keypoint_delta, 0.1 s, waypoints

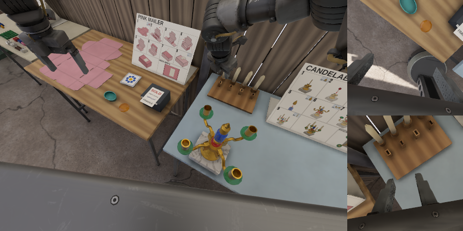R 222 425 503, 36 89 27, 61 0 -79, 38. L -366 320 402, 0 100 0, 99 0 -12, 110. Base. Camera 634, 0 84 54, 100 0 0

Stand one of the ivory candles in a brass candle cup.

R564541583470480539499481572 L499500499 B500500501
